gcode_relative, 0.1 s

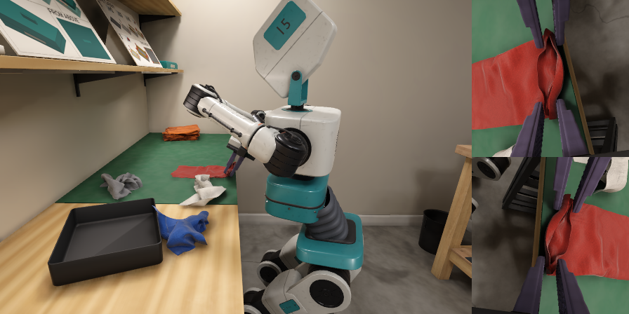R 383 -214 27, 27 45 -85, 85 31 43, 18. L 360 -108 28, 48 -8 -87, -85 -30 -44, 20. Base. Camera -83 875 443, 37 -88 -31, -92 -39 2

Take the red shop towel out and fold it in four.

T1 G91 G1 X0.0 Y0.0 Z0.0 A0.0 B0.0 C0.0 S20.4
